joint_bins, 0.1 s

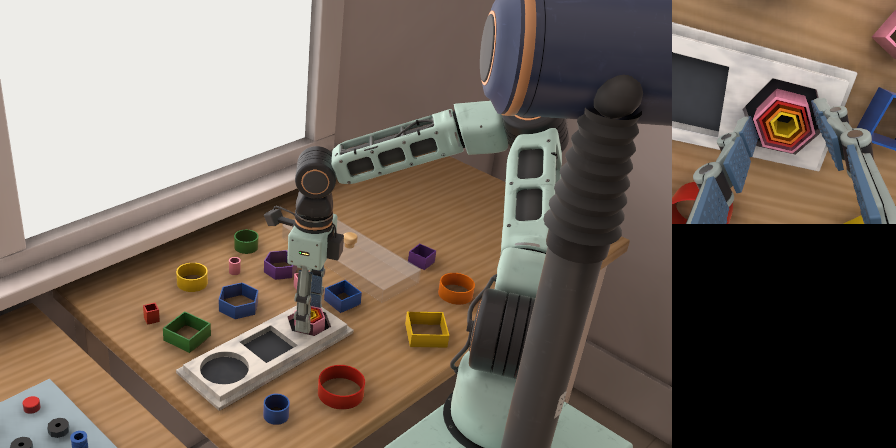R joints -119 -64 -105 113 -70 67 14, 473 -66 47, 0 0 -100, 49 -87 0, 57. Torso joints 386. Base. Camera -376 784 970, 58 -62 -52, -70 -71 7

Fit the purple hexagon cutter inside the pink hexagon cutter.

129 131 132 127 132 131 126 106 128 128 128 128
